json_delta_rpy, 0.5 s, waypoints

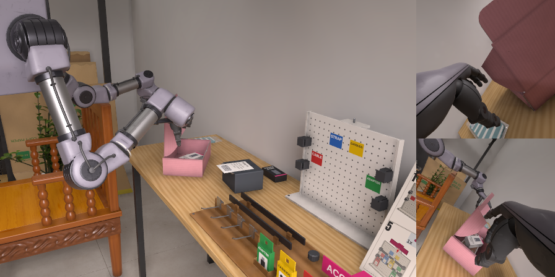R 465 -173 193, 25 39 -88, 48 74 47, 55, tips 8 1 124, 26 103 125, 5 40 117, -11 38 59, -26 34 57. L 685 144 136, 23 -35 -91, -51 76 -41, 80, tips 15 1 125, 25 -94 126, 5 -94 125, -15 -95 122, -38 -93 108. Base. Camera -215 -1241 588, 58 75 -31, 79 -61 0

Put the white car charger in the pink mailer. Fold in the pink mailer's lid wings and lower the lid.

{"right": {"position": {"x": 44.4, "y": 37.4, "z": -1.3}, "rotation": {"roll": -4.3, "pitch": 2.6, "yaw": -0.1}, "thumb": {"thumb_x": -0.2, "thumb_y": -0.5, "thumb_z": -0.4}, "index": {"index_x": -0.3, "index_y": -0.3, "index_z": -0.6}, "middle": {"middle_x": 0.0, "middle_y": 0.6, "middle_z": 0.6}, "ring": {"ring_x": 0.3, "ring_y": -0.6, "ring_z": 0.2}, "little": {"little_x": -0.1, "little_y": 2.4, "little_z": -2.4}}, "left": {"thumb": {"thumb_x": 0.1, "thumb_y": 0.5, "thumb_z": -0.1}, "index": {"index_x": 0.0, "index_y": -0.8, "index_z": 0.3}, "middle": {"middle_x": 0.0, "middle_y": 0.2, "middle_z": 0.0}, "ring": {"ring_x": -0.2, "ring_y": 0.2, "ring_z": 0.0}, "little": {"little_x": 0.2, "little_y": -0.2, "little_z": 0.2}}, "base": {"forward": 0.0, "left": -0.1, "turn_left": 0.0}}
